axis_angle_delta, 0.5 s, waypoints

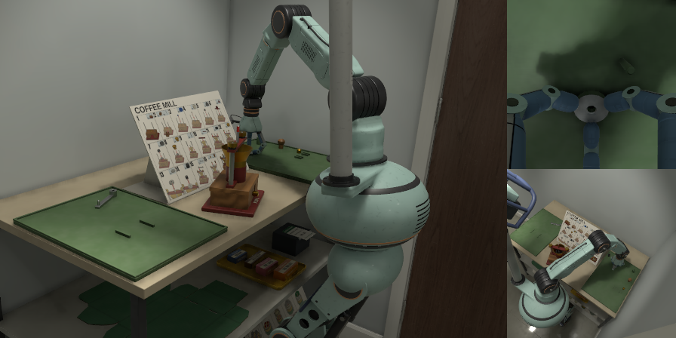R 490 -252 16, 0 0 -100, -42 -91 0, 31, tips 0 -24 132, 20 11 132, -21 12 132. Base. Camera -533 1267 563, 52 -79 -32, -82 -56 6

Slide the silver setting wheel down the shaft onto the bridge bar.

position: -0.2 0.1 1.4; gripper: 1.6; thumb: 0.0 0.4 -0.2; index: -0.7 -0.4 -0.3; middle: 0.7 -0.4 -0.3
base: 0.0 0.0 0.0
